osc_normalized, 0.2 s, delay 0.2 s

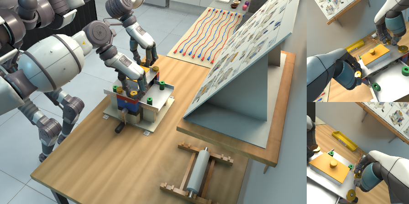R 727 -98 974, 0 -1 -100, 100 4 0, 14, tips 20 42 152, 35 78 154, 8 76 153. L 666 93 974, -1 -1 -100, -100 0 1, 16, tips 20 -40 152, 35 -78 155, 9 -76 154. Base. Camera 1121 -715 1607, -32 65 -68, 89 45 1

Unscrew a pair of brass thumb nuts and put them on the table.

[0.003, -0.004, 0.002, 0.000, -0.006, 0.491, 0.98, -0.019, -0.101, 0.041, 0.012, 0.058, 0.019, 0.000, 0.041, 0.015, 0.000, 0.000, 0.000, 0.002, -0.007, 0.551, 0.95, -0.019, 0.088, 0.033, 0.012, -0.058, 0.022, 0.000, -0.031, 0.017, 0.000, 0.000, 0.000]
